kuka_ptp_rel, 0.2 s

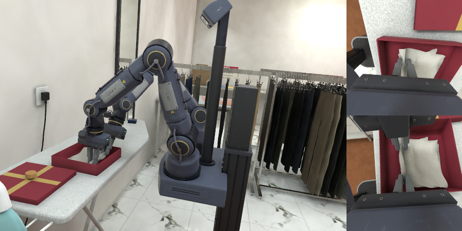R joints -29 47 16 100 -14 23 142, 399 180 909, 8 52 -85, 100 -5 7, 7. L joints 0 16 -10 115 -19 44 -90, 403 277 906, 7 -6 -100, 100 -5 7, 13. Torso joints 478. Base. Camera -74 1133 1339, 19 -96 -23, -97 -21 9

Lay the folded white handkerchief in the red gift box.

R: GRIP(17.9)
L: GRIP(17.9)
